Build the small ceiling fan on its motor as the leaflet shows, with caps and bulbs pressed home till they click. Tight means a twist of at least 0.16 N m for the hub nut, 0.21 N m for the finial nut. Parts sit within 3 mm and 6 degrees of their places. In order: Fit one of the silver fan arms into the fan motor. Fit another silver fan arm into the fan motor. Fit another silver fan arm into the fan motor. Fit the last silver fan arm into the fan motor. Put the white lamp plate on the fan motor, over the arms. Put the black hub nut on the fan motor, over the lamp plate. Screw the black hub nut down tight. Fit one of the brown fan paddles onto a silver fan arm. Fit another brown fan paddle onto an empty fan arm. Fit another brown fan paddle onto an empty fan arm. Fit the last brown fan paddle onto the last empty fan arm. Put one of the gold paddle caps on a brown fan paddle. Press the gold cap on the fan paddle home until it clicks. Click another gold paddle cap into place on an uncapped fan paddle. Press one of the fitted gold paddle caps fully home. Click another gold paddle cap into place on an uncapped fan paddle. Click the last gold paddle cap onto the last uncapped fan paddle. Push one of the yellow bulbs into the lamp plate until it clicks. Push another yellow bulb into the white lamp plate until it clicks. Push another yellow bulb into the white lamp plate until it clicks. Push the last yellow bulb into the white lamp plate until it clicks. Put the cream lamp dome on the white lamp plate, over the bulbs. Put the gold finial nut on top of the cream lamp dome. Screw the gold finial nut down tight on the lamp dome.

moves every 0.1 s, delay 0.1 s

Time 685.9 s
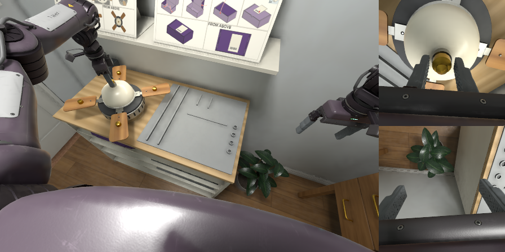C557 R601601306500600500402500518110e620516236 L403615384500600500452500588037e412536311 E510557

L500498497500443500500e504501502
L500500497500443500500
L500499497500444500500e506502503
L500500497500444500500e504500502
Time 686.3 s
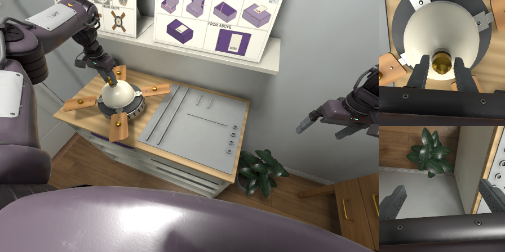C557 R601601306500600500402500518110e620516236 L403615384500600500405500531037e412536311 E510557

L500499497500443500500
L500499497500443500500e504501502
L501500497500443500500
L500498497501445500500
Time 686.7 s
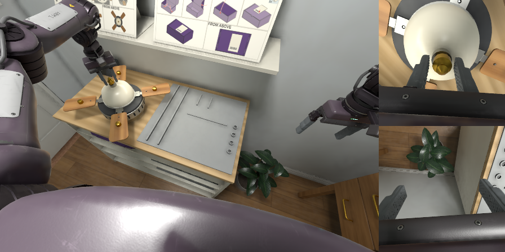C557 R601601306500600500402500518110e620516236 L403615384499600500421499439037e412535311 E510557

L501499497500463500500
L500500497500486500500
hold
hold
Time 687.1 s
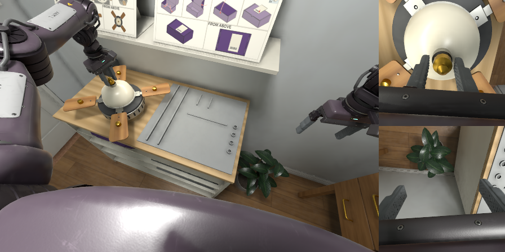C557 R601601306500600500402500518110e620516236 L403615384499600500456500410037e413537311 E510557

hold
hold
L500499496
hold
hold
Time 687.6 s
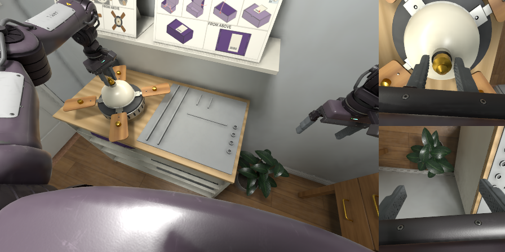C557 R601601306500600500402500518110e620516236 L403615384499600500455500411037e412537311 E510557

L500499497500500500463
hold
hold
hold
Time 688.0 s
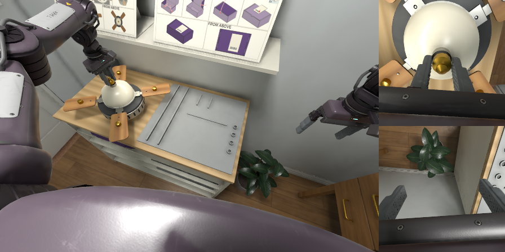C557 R601601306500600500402500518110e620516236 L403615384499600500455500411027e412537311 E510557

L501499497500501500500
L501499497500517500500
L501499497500538500500
L501499497500549500500e502493500
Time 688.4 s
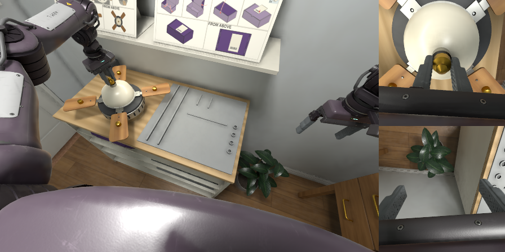C557 R601601306500600500402500518110e620516236 L403615384499600500439500421026e412537311 E510557

L501499497500551500500
L501500497500552500500
L501500497500551500500
L501500497500551500500e505494501
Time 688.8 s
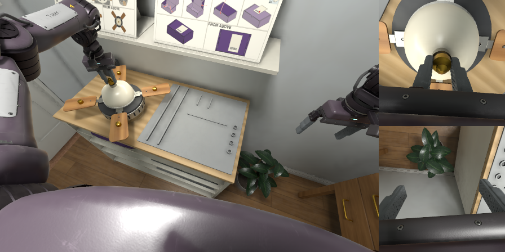C557 R601601306500600500402500518110e620516236 L403615384500600501401500487026e411533310 E510557

L500500497500552500500
L500500497500552500500
L501500497500551500500e506501503
L501500497500551500500e506506504
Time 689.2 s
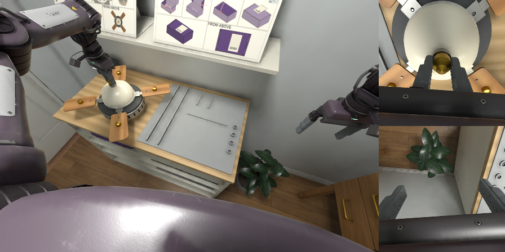C557 R601601306500600500402500518110e620516236 L403615384500600501421500562026e411530309 E510557

L501500497500552500500
L500500497500551500500e505503503
L500500497500551501500e505506504
L500500497500551501500
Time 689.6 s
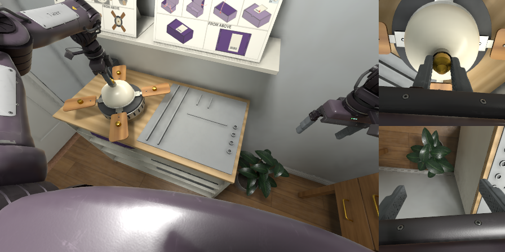C557 R601601306500600500402500518110e620516236 L403615384501600500488500599026e411530309 E510557

L500500497500552500500e505504503
L501500497500551500500
L501500497500551500500e505504503
L501500497500552500500e506506504
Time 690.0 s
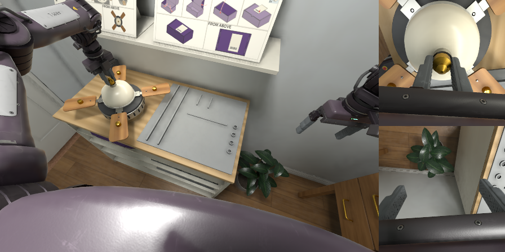C557 R601601306500600500402500518110e620516236 L403615384500600500562500578026e411530309 E510557

L500500497500550500500
L500500497500534500500
L500500497500513500500
hold
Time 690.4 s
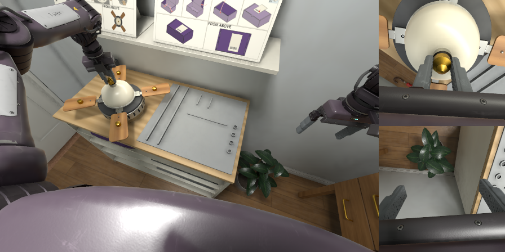C557 R601601306500600500402500518110e620516236 L403615384500600500595500530026e411529309 E510557

hold
L500499498500500500500
hold
hold
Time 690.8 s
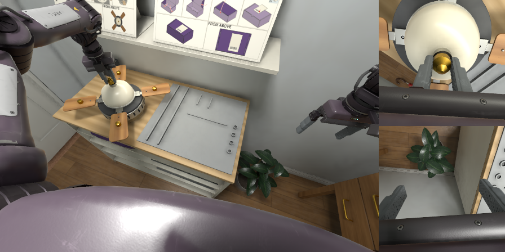C557 R601601306500600500402500518110e620516236 L403615384500600500596500528026e412529309 E510557

hold
L500499498500499500511
hold
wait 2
L500499497500494500500
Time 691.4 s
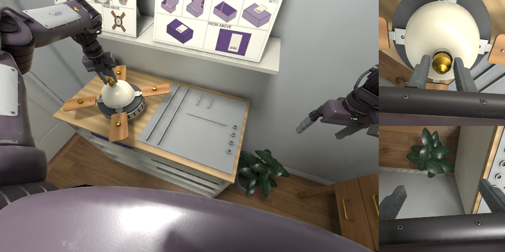C557 R601601306500600500402500518110e620516236 L403615384500600500596500529037e412529309 E510557

L500500497500473500500
L501500497500453500500
L501500497500445500500
L500500498500444500500
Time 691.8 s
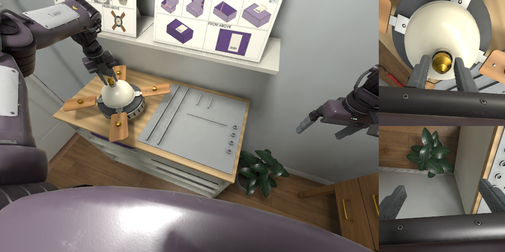C557 R601601306500600500402500518110e620516236 L403615384500600500577500563037e411531310 E510557

L500500498500444500500
L500500497500443500500
L500499496500443500500e503504502
L500499497500443500500e504501502
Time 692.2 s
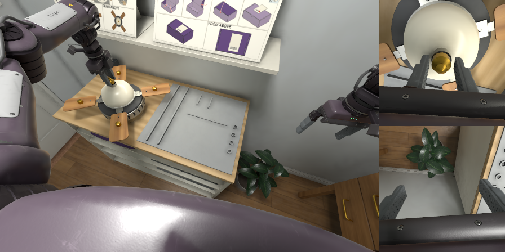C557 R601601306500600500402500518110e620516236 L403615384500600500502500600037e411536310 E510557

L500499497500444500500e507501503
L501499497500444500500
L501499498500443500500e506502503
L500500497500443500500
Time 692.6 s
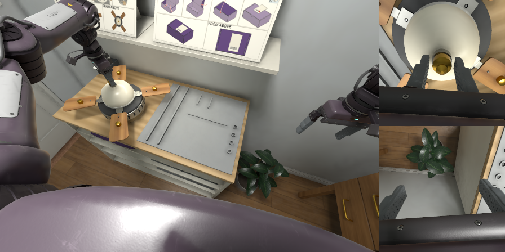C557 R601601306500600500402500518110e620516236 L403615384500600500425500566037e411536310 E510557

L500499497500444500500e504501502
L500500497500443500500
L500499497500443500500e504501502
L500500497500444500500
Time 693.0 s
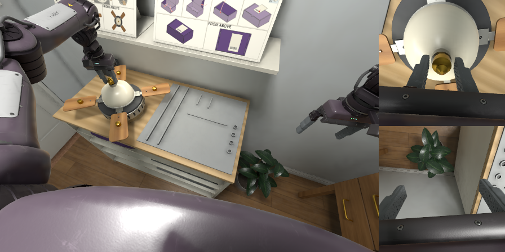C557 R601601306500600500402500518110e620516236 L403615384500600500401500485037e412536311 E510557

L500499497500444500500e505504503
L501499497500449500500
L500499497500469500500
hold
